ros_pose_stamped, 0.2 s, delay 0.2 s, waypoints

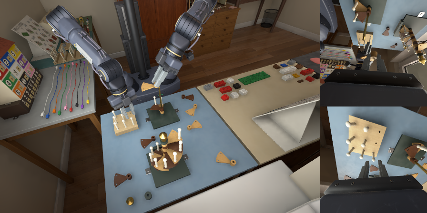R 431 -161 846, 16 6 -98, -34 94 0, 26. L 447 -18 997, 4 -60 -80, 100 7 0, 18. Base. Camera 919 -126 1363, -67 16 -72, 32 94 -9
right_pose: {position: {x: 0.4307, y: -0.1607, z: 0.8457}, orientation: {x: -0.173, y: 0.981, z: 0.015, w: 0.087}}
right_gripper: {position: 0.0255}
left_pose: {position: {x: 0.4471, y: -0.0181, z: 0.9972}, orientation: {x: 0.648, y: 0.692, z: -0.217, w: 0.233}}
left_gripper: {position: 0.0175}
base: {forward: 0.0000, left: 0.0000, turn_left: 0.000}

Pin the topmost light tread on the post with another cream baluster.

right_pose: {position: {x: 0.4302, y: -0.1602, z: 0.8459}, orientation: {x: -0.177, y: 0.980, z: 0.017, w: 0.088}}
left_pose: {position: {x: 0.4136, y: -0.0010, z: 0.9852}, orientation: {x: 0.641, y: 0.699, z: -0.218, w: 0.231}}
left_gripper: {position: 0.0000}
base: {forward: 0.0000, left: -0.0005, turn_left: 0.000}
